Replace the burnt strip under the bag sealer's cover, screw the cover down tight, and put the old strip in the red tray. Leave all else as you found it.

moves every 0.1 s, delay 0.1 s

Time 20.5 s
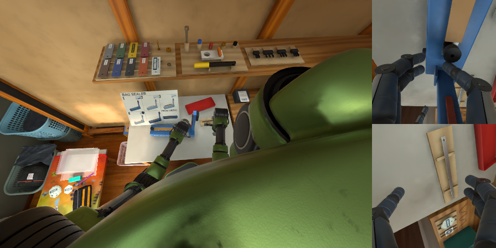C566 R556717343506592540504460592102t500440645i512559646m488559646e542648252 L504721336517599499502500600031t500525646i512477647m488477647e457646243 E473566

L465497500t500499500
L469497488t500497500
L480498478
L498499475
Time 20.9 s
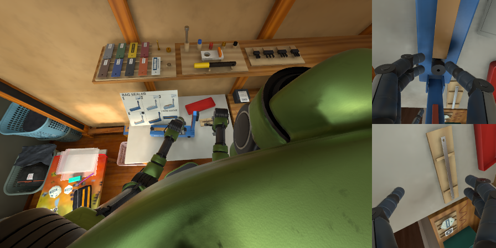C566 R556717343506592540504460592102t500440645i512559646m488559646e543648252 L494721336518598499502500600031t500525646i512477647m488477647e454648238 E473566

L515501476
L527501485
L534501498
L532500511t500503500
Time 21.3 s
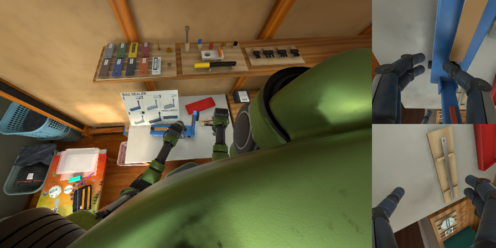C566 R556717343506592540504460592102t500440645i512559646m488559646e543648253 L498721330517599500502500600027t500521645i512477647m488477647e454648236 E473566

L522500522t500505501
L504500525t500507501
L486500522t500506501
L472499512t500501500
